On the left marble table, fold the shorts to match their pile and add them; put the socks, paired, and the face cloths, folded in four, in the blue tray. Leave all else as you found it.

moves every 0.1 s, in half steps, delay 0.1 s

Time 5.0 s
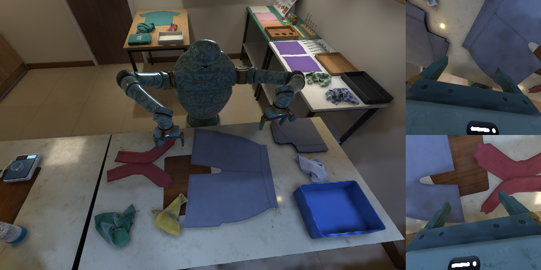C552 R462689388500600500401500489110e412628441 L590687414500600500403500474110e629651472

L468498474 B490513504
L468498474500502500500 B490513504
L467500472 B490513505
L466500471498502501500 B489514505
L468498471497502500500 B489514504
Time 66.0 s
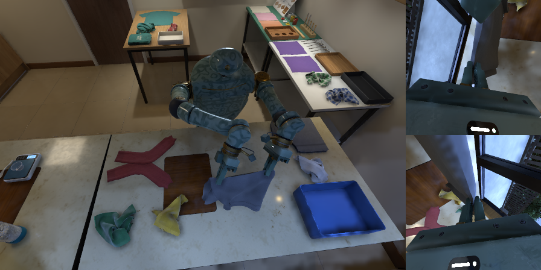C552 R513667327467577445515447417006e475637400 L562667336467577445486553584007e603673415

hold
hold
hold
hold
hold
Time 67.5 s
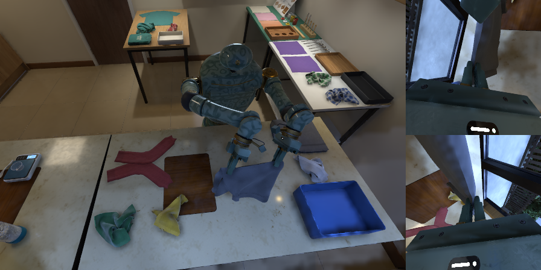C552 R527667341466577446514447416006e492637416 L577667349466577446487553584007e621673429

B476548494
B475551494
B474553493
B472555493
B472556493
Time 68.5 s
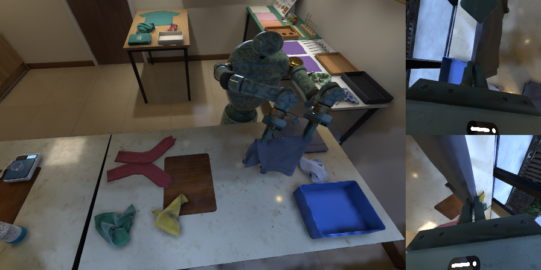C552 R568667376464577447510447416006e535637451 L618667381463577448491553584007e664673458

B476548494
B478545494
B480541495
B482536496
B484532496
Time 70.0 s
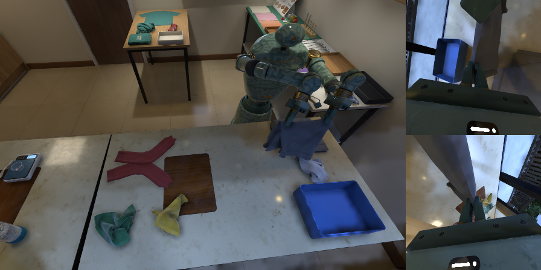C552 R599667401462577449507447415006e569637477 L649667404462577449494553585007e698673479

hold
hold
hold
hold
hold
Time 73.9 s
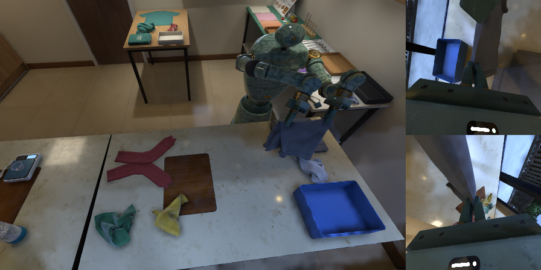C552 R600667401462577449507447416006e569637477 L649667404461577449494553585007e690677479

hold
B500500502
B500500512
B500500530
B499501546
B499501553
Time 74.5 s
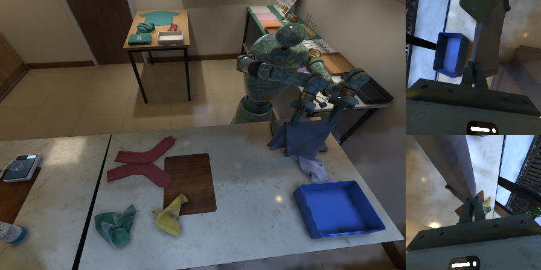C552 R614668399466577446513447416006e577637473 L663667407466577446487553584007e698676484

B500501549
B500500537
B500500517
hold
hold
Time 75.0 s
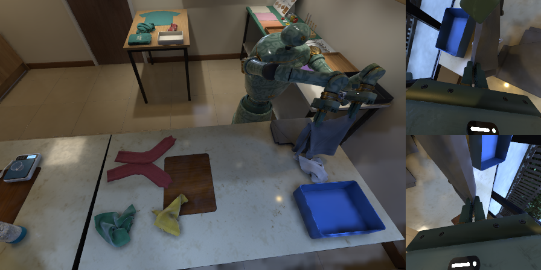C552 R635667399472577443522447418006e590637468 L683667412472577443478553582007e708676493

hold
hold
hold
hold
hold
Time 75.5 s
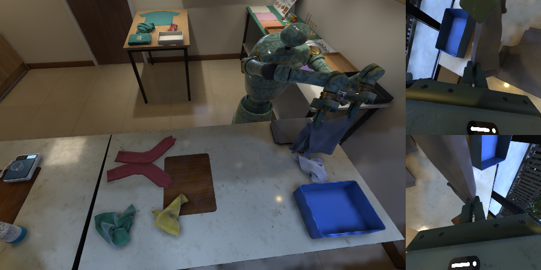C552 R634667399472577443522447418006e590637468 L682667412472577443478553582007e708676493

hold
R503502498500504500500 L504502489500504500500
R505508494500508500500 L510508473500508500500
R510516490500512500500 L516516461500512500500
R512522489497516500500 L519522456497516500500
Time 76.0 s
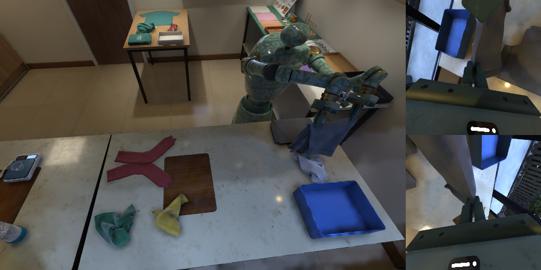C552 R635670397469577445518447417006e594638468 L684670406469577445483552583007e708673492

R510526493497518500500 L515526464497520500500
R504530499497518500500 L510530477497518500500
R500534507 L504532495497510500500
R499538516 L502538509
R497538520 L499538518
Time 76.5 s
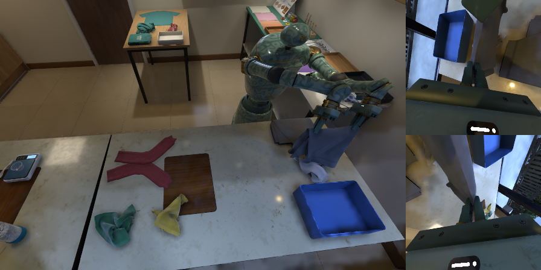C552 R637678397463576447508446416006e600642468 L686678401462577448493554584007e708670492

R496538525 L496538525497500500500
R496538528497502500500 L496538528
R496538528 L499538528
R498536527497500500500 L498538527497502500500
R498536527497500500500 L498538527
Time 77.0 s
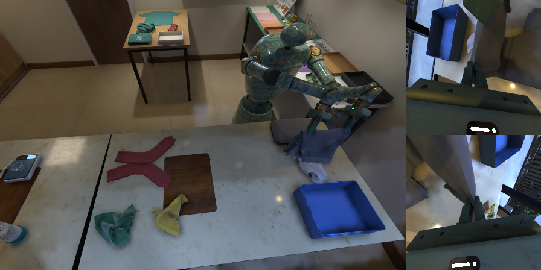C552 R636690404463575446508444417006e592644466 L686689408462575446493556583007e712690496

R497534530497500500500 L497536530497500500500
R496534531497500500500 L497532530497500500500
R494530532 L497530532497500500500
R495526534497500500500 L498528534497500500500
R496524535497500500500 L496524535497500500500
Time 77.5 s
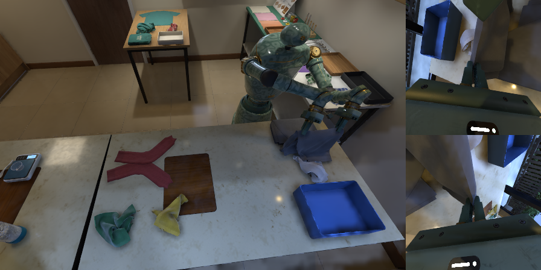C552 R635699412463574444508442419006e589644465 L685699416463574444493558581007e714704502

R496522535497500500500e492490503 L496522535497502500500
R496522538497502500500e495490504 L496522538497502500500
R496520541497502500500e495490504 L497522540497500500500
R496520541e495490504 L497520540497500500500
R494518542497500500500 L496518541
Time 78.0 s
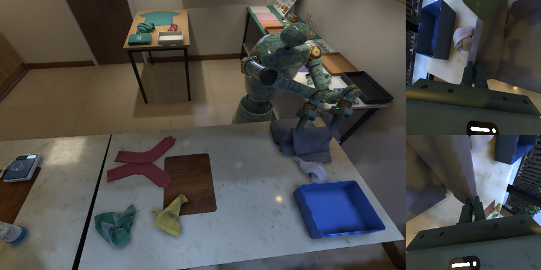C552 R634705422463572442508440420006e588642465 L684705426463572442493560579007e717715509

R496514541 L496514541497500500500e504530525
R496510538497500500500 L498510537e502526523
R500498497500500500500 L500500500
L501496502
hold
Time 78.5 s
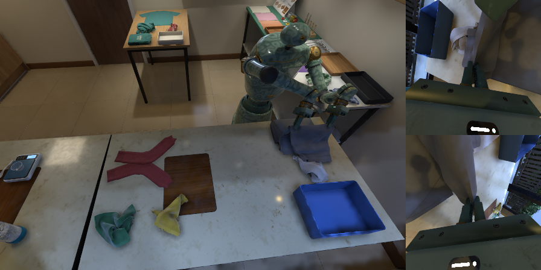C552 R634706426464572441508439421006e588641466 L684705430463571441493562578007e717717511

hold
hold
hold
L502498499e518492501
Le532486503
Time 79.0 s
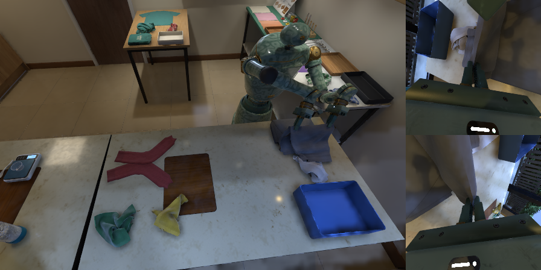C552 R634706426464572441508439421006e588641466 L683706430463572441493561579007e719717511

L501496502e534484505
Le521492504
hold
hold
hold
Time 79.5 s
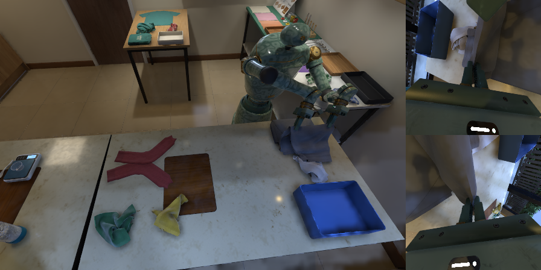C552 R634706426464572441508439421006e588641466 L684705430463571441493561579007e723715512

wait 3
R500500500
L498500501
Re501500502 Le498498504
R500500503e501498502 Le496494508
R500500503e502496503 Le494490512
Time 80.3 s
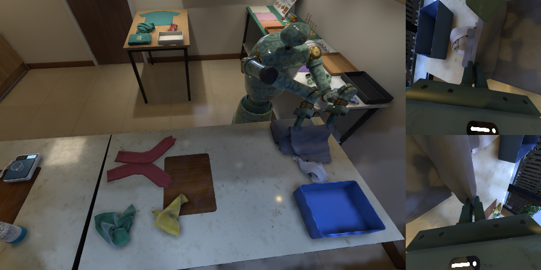C552 R634706425463572441508439421006e588641466 L683706430463572441493561579007e723715512

Re504494505 L501500502e494488515
Re504494505 Le493486518
Re504494505 Le492484519
Re505494506 Le490482520
Re505492506 Le490478523
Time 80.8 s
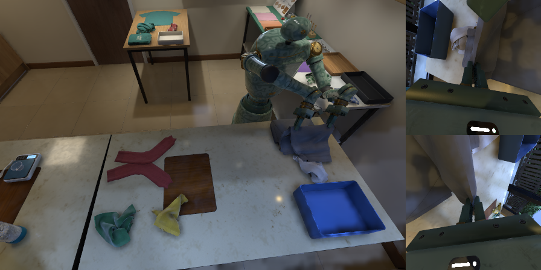C552 R634706425463572441508439421006e589639467 L684706430463572441493561579007e721710517

Re506490508 Le488476524
Re506490508 Le488472524
Re506490511 Le489470526
R501500502e506490511 Le489468526
Re507490512 Le490468523
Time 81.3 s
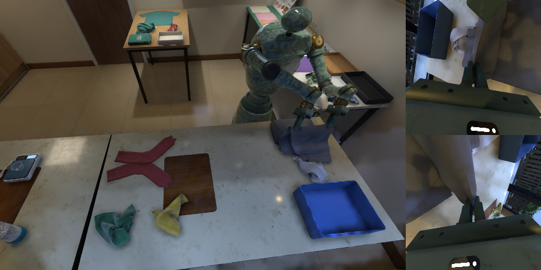C552 R634706425463572441508439421006e591636470 L684706430462571441493561579007e718702523

Re507490512 Le488468521
Re507490512 Le490466520
Re507490512 Le490466520
Re507490512 Le490464517
Re507488512 Le490464517
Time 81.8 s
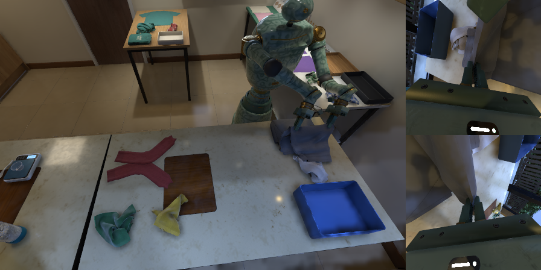C552 R634707425463572441508439421006e593634473 L684706430462572441493561579007e715693528

R500498503e506488515 Le489464516
Re506490515 Le489462516
Re509488516 Le491460514
R501498502e509488516 Le490460513
Re508490517 Le490462510
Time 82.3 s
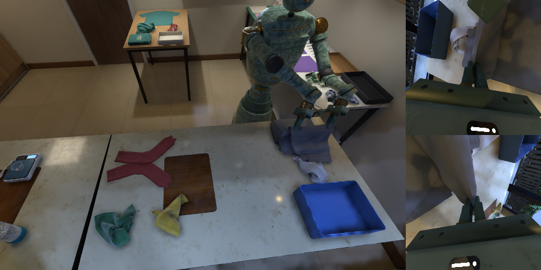C552 R634707426463572441508439421006e596631477 L684706430462572441493561579007e712682532

Re508492514 Le492466509
R501496502e506492511 L500496503e492472506
Re503492508 Le496478505
Re503492508 Le495482504
hold
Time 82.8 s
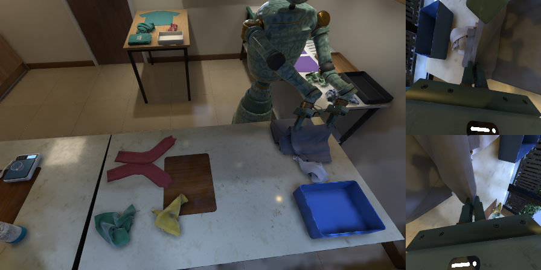C552 R634707426463572441508439421006e598629481 L684706430462572441493561579007e710675534

Re499496506 L500496500e498490501
R498498501 Le500492500
hold
hold
hold
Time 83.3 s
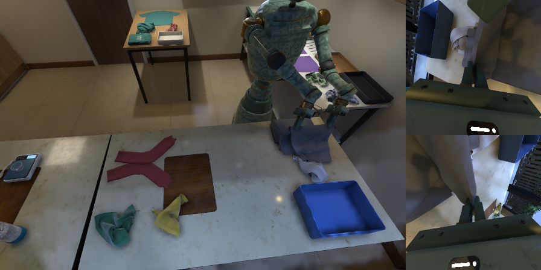C552 R634707426463572441508439421006e598629481 L683706430462572441493561579007e710674534

hold
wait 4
R500500507 L502500509
R500502517 L500504517
R500504527e489504498 L500508527
R500508533499500498500e483512498 L501512534
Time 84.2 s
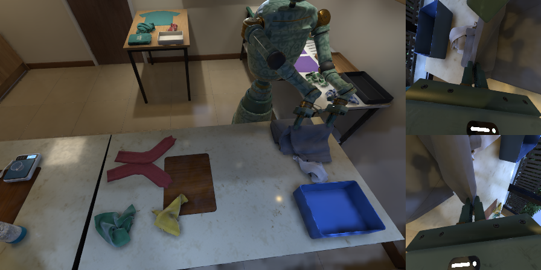C552 R634707428463572441508439421006e598629481 L684706432463572441493561579007e710675535

R499512538 L500516537497500500500
R497516540497500500500 L500520540
R496520541497500500500 L497522542
R496524541 L497524540497500500500
R496526538497500500500 L496526538
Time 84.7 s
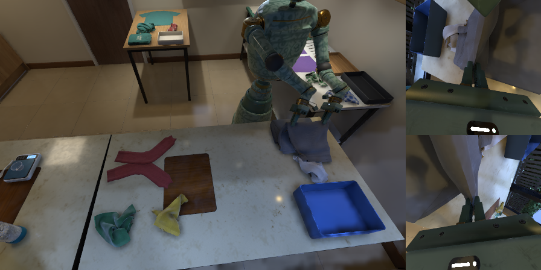C552 R633712439464571439507437422006e595632481 L683712443463570440493563577007e713683547

R497528540 L497528540
R497530540e499526506 L499530538497500500500
R496530538499500498500e492536506 L498530537
R495530536497500500500e495534506 L496528538
R496528538497500500500 L496528538497502500500
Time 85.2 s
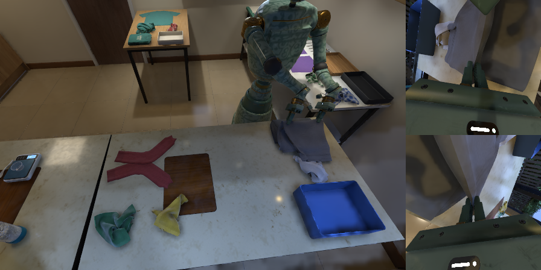C552 R633719448464570438507436423006e595637482 L683720452463569438493564576007e714687556

R499528538497502500500 L498530537
R498528537497502500500 L498528537497500500500
R496530538497500500500e501532512 L498530537e493514540
R498530537e495540514 L498530537497500500500
R497528532497500500500e497536512 L497530532
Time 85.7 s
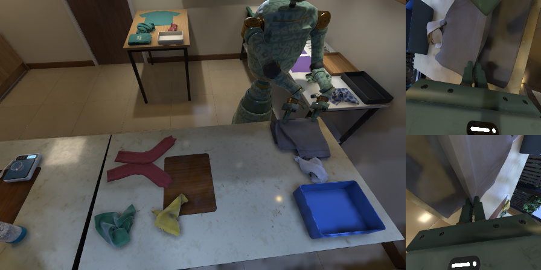C552 R632728458464568436507434425006e596647485 L682728463463568437494566575007e714692569

R497524530e501526512 L499526528497500500500
R498520524e504516509 L500520523
R498514517499500498500 L498514517
R499508508 L497508510
hold
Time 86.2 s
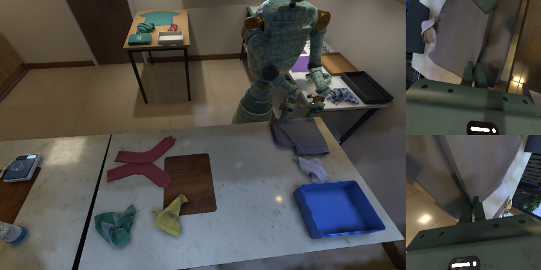C552 R632733464465567435507432427007e597651487 L681733468463567435494567574007e713693574

L501504502
hold
R498502501
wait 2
R498502501506500501500 L500502503504500499500
R498500504508500501500 L500502503507500500500
R498500507511502502500 L499502506510500500500
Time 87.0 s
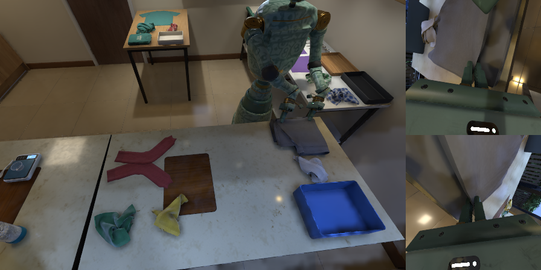C552 R632733464465568436507433426007e596651487 L682733468463567436494567574007e714693574

R499500508513502500500 L499500508513500500500
R499498508514500502500 L499500508516500501500
R498498507514500502500 L500500507514500502500
R498500507511500502500 L499500506511500502500
R499500506508500501500 L499498506510500500500
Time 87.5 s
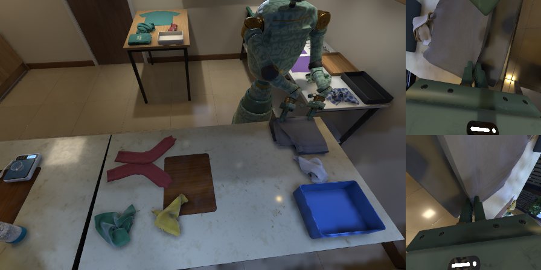C552 R632732465464573443508441419007e595650486 L682732470462573443493559580007e715692572

R498500504
hold
R498500501503500500500
hold
hold
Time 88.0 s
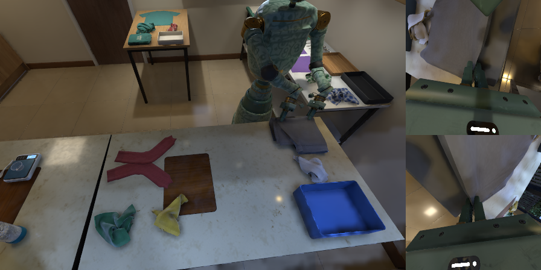C552 R632732466463575444508443418006e595649486 L681732470462575445493556582007e715692571

R498502501
R498502501502500499503 L500500500500500500503
R499500498 L500500497
R498496494501500502508 L499496496500500500508
R500494493 L501494494
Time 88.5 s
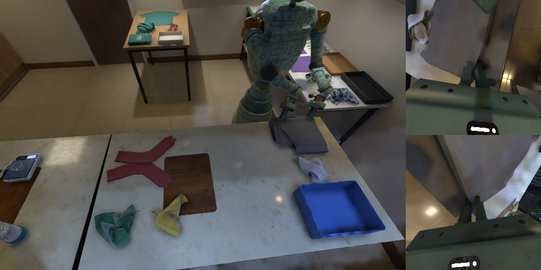C552 R631732465464575445508444418018e594649486 L681732470462575445493556582018e715692571

R501494494500500500509 L501494494500500500508
R501496494 L501496494
R501496494 L499496496
hold
hold
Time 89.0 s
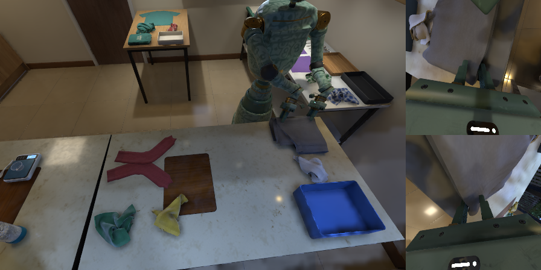C552 R632731464464575445508444418027e594649485 L682731469462575445493556582026e715692570

L500498500
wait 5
R502498506 L502498506
R507494512 L507496512
R512488519 L512490516
R514484519 L514484519
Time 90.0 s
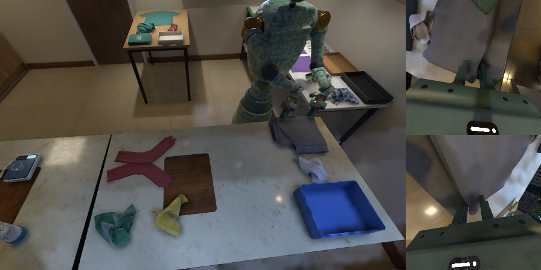C552 R633730466464575445508444418027e594648485 L683731470462575445493556582026e716692571

R513478520 L513478520
R512472519 L512472519
R508468514 L508466514
R505464506 L506464508
R501458502 L501458502e505496494
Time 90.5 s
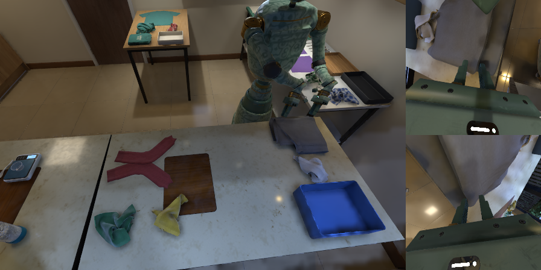C552 R636722470464575445508444418027e597643484 L686723475462575445493556582026e721690575

R499450498500502500500 L499450498
R498442497 L498440497
R498436494 L498436494
R496434491 L497434490
R494438489 L497438490e509488468
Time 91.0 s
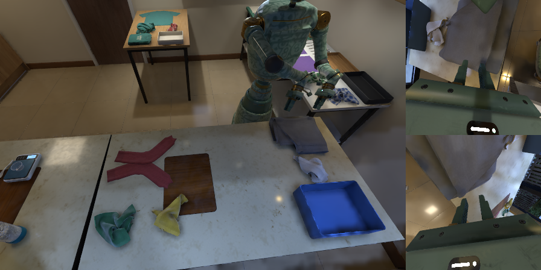C552 R635707469464575445508444418027e595631481 L686707473462575445493556582026e724688569

R494450489 L496448491
R496462491 L496462491
R498480494 L496480495
L499492498
hold
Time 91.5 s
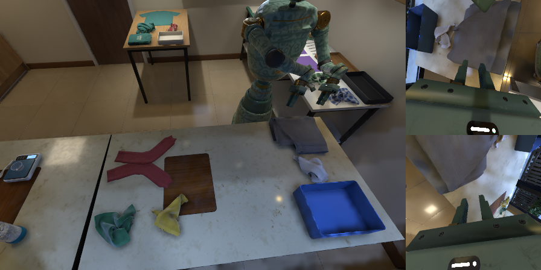C552 R635699467464575445508444417027e593625479 L685699471462575446493556582026e725686565

hold
R498504501506498498500 L497506500506498498500
R498510501512498493503 L494512499512498493504
R496518498519496488500 L489518498520496487500
R495524496525494486500 L489522498526494485500
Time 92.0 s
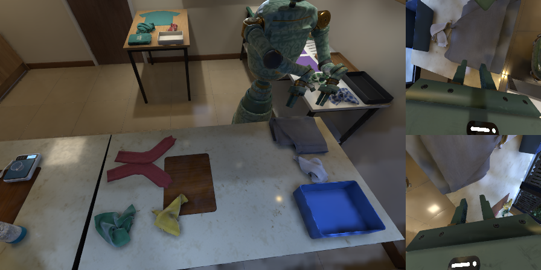C552 R635701467468581451507451413030e588628479 L684701471467581452494549587030e724685560

R496526498528494484500 L489524498528494484500
R497526500528494484504 L489524498528494484504
R496524498528494484500 L489524498528494484500
R496522498528494484503 L490522497527494482500
R496522498528494484500 L489520498527494482500
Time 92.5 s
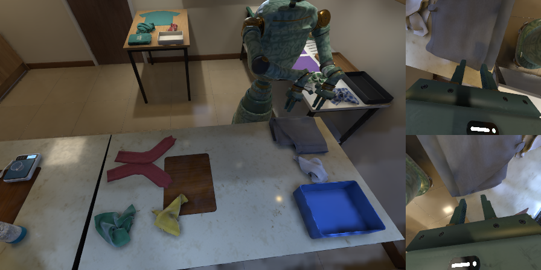C552 R634708466483595473506474404037e574635478 L681708470482595473495527596034e719680547

R497524500528496484500 L489520498528494484505
R496522501528496484500 L489522498528494484500e461480454
R496520501527494482503 L489520498528494484500e459480456
R497516500522494486500 L490516500522496486500
R497512500516496491500 L494510499514496489500
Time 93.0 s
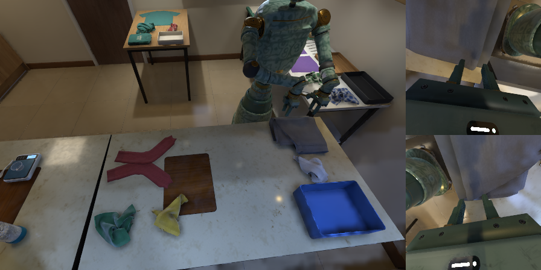C552 R633713466498600496509497400040e565642480 L678714470498600497492503600039e710675535

R500506500 L498504501506498495500
hold
R501498502500500500500
L498500501500500500500
hold
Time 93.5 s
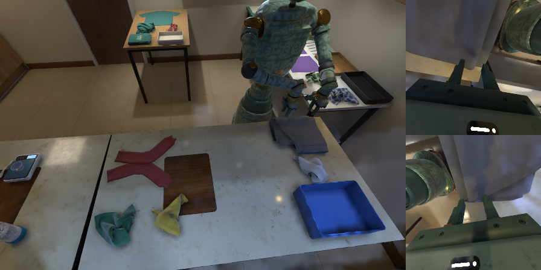C552 R633714466500600500510500400040e565643481 L678714470500600500491500600039e709674533

R498502501 L500502500
R500516503 L501514502
R501532504 L501532502
R503550508 L502550503
R502560509 L502558503
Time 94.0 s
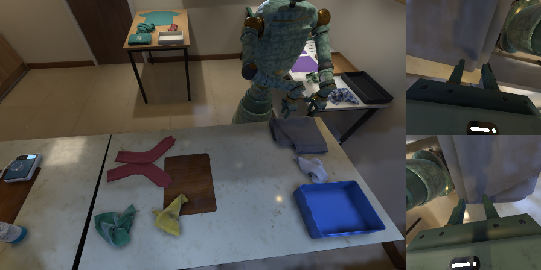C552 R633721466500600500509500400040e566647482 L678721470500600500491500600039e708675535

R502558509 L502558503
R502548506 L502550503
R502538503 L501538502
R501530502 L500530503
R498524501 L500524503
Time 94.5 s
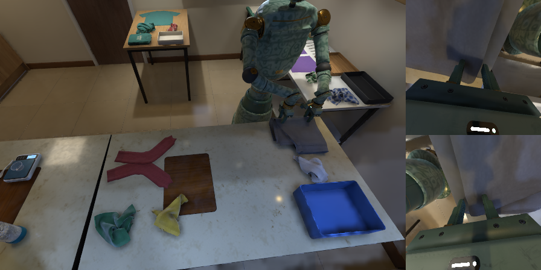C552 R633733467500600500509500400040e568654485 L678733470500600500491500600039e707678537

R498520501 L500520500
R498516501 L500514500
R498518501
L500512500
hold
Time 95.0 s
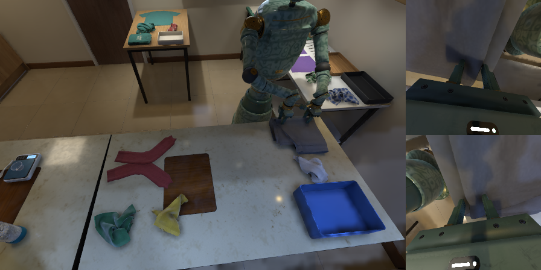C552 R633734467500600498509498400039e569655485 L678735470500600498491502600039e707678537

hold
R498508501493500500500 L501506502492500499500
R498502501483500498500 L501502502482500499500
R498500501488500497500 L501500502487500500500
R498500501497500500492 L500500500497500500493
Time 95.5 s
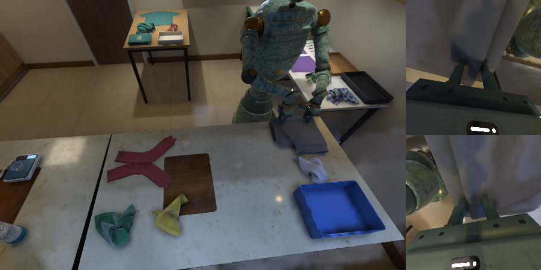C552 R633734467502599489509489401040e566655485 L678735471501599489491511599039e709680541

R500500497 L500500497500500500500
R501500494500500500485 L501500494500500500491
R501500492500500500500 L500500493
R501500492500500500490 L500500493500500500490
R500500490 L501500492
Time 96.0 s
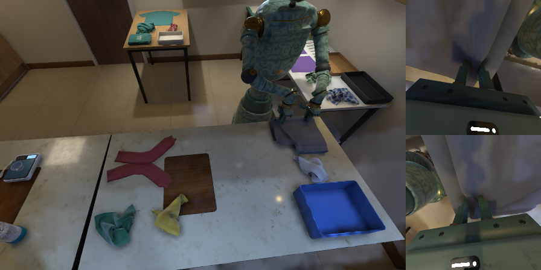C552 R634734466502599489509489401016e567655485 L678735469501599489491511599016e709680540

R499502488500500500492 L503502490503500500492
R500500487 L502502489
R500504487 L500504490500500500500
R498504491501500502496 L502504493
hold
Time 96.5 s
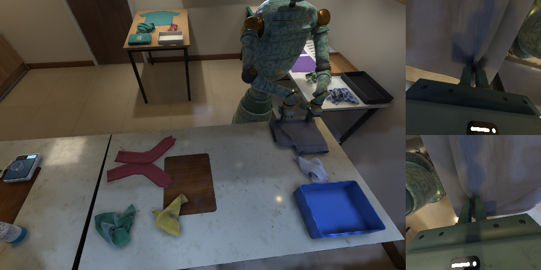C552 R634733464502599489510489401007e568654485 L679734467501599489491511599011e708678538

hold
R497508500
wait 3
R497502500 L500496497
R497492500 L502490499
R496484501 L500482500500500500495
R498476504 L500478503
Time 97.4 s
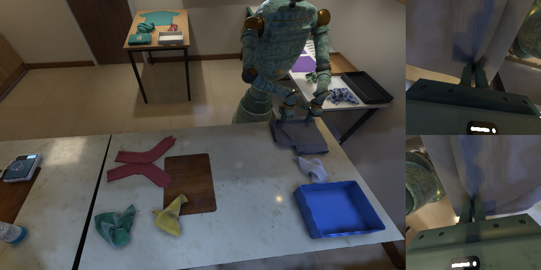C552 R634732463501599490510490401006e567653484 L679733467500599489491511599009e709678538

R499478506 L500480507
R499484508 L502486509
R498492517 L500492517
R496494525 L498494524
R494496529 L497496530
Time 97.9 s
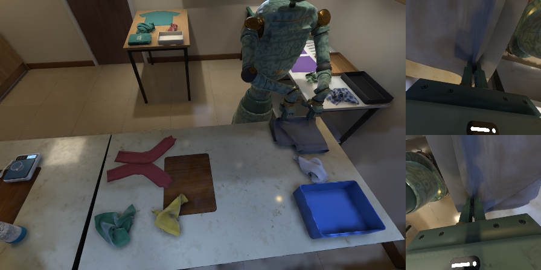C552 R634728466501599490510490401006e565651484 L678729469500599489491511599007e710679540

R494498529 L497500530
R497506522 L498506524502500499500
R499512516 L499512518
R500516510 L500514510
R499514506 L500514507
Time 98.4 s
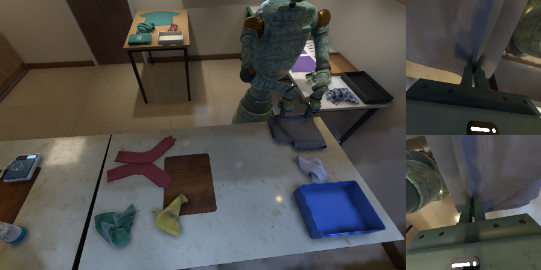C552 R633729471501599490510490401006e565652484 L678730475501599489491511599007e712682544

hold
R498502501
hold
hold
R500492497 L500494497
R501484494 L501484494
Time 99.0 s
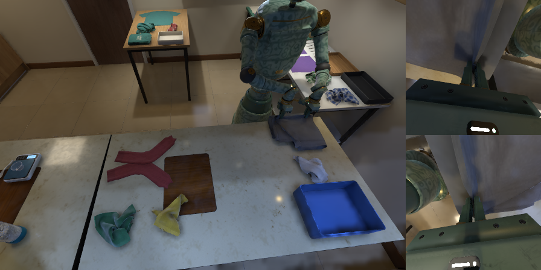C552 R633730472501599490510490401006e565653485 L678732476501599489491511599007e712682544

R500474490 L501474492
R500466490 L501466492
R500460493 L501460492
R499456496 L500456497
R498450501 L500450503
